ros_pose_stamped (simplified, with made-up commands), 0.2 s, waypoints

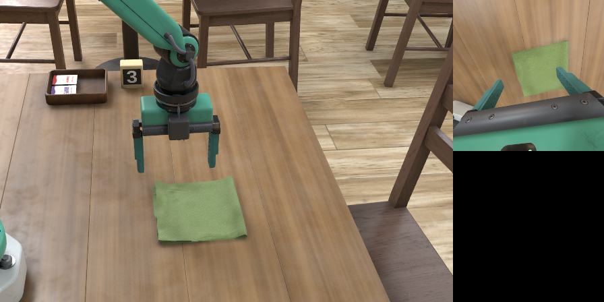R 325 163 88, 0 0 -100, 100 2 0, 110. Camera 263 -632 721, 14 78 -61, 99 -14 5
pose: {position: {x: 0.3253, y: 0.1627, z: 0.0880}, orientation: {x: 0.698, y: 0.716, z: 0.001, w: 0.000}}
gripper: {position: 0.1095}

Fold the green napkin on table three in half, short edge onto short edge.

pose: {position: {x: 0.3499, y: 0.1250, z: 0.1081}, orientation: {x: 0.699, y: 0.716, z: 0.002, w: 0.001}}
gripper: {position: 0.1100}
